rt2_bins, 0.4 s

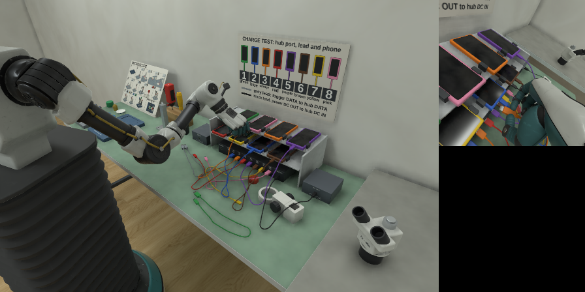R 498 -511 910, 21 -4 -98, -16 -99 0, 2, tips 19 34 106, 19 57 108, 7 45 63, -10 43 56, -22 42 51. Base. Camera -386 -827 1442, 77 36 -52, 40 -92 -4

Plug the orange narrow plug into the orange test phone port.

0 127 60 130 126 129 94 255 128 133 126 129 124 125 128 128 128 128 128 128 128 128 128 128 128 128
